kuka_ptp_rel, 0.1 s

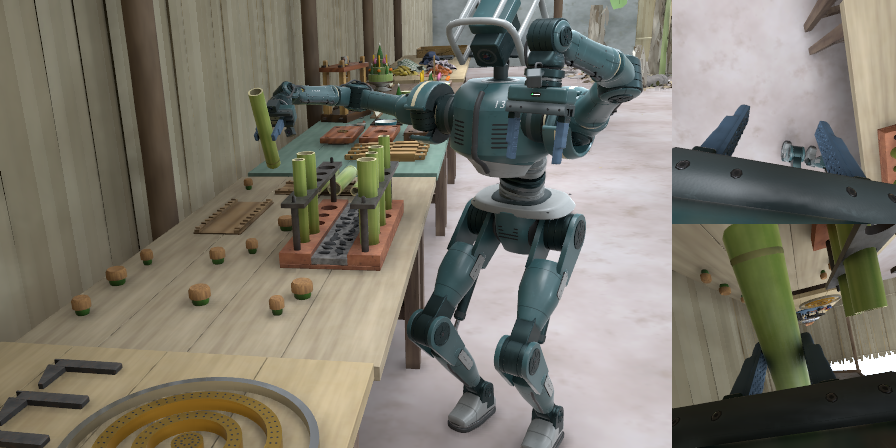R joints 73 103 -64 102 -46 42 -43, 466 -470 1019, 81 41 -42, -46 89 0, 39. L joints 124 38 -110 48 -72 99 10, 585 378 1075, 18 -1 -98, 3 -100 2, 77. Torso joints 264. Base. Camera 1745 952 1350, -70 -65 -30, -67 74 -5

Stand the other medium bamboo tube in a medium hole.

R: PTP_REL {A1 1.48, A2 -0.15, A3 -2.10, A4 0.53, A5 4.90, A6 0.11, A7 -5.03}
R: GRIP(0.4)
